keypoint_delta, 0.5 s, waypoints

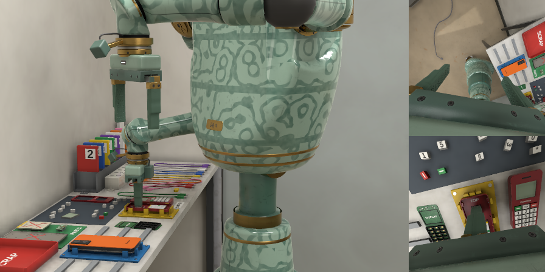R -198 471 1673, -1 100 1, 17 0 99, 0. L -129 142 1081, 0 100 0, -61 0 79, 110. Base. Camera 503, 0 16 99, 100 0 0

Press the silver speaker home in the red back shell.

R498501500499499486504499516 L499500501499501499499500499 B500500500
